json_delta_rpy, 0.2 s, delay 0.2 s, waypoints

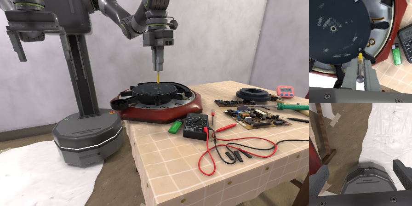R 599 26 782, 0 0 -100, 0 -100 0, 110. L 660 382 730, 0 0 -100, 94 35 0, 10. Camera 1150 207 795, -89 28 -36, 32 95 -3

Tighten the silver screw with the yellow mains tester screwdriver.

{"right": {"position": {"x": 0.0, "y": 0.0, "z": -0.3}, "rotation": {"roll": 0.1, "pitch": -0.1, "yaw": 0.0}}, "left": {"position": {"x": -0.8, "y": 0.6, "z": -0.6}, "rotation": {"roll": 0.0, "pitch": 0.1, "yaw": 47.9}, "grip": 0.01}}
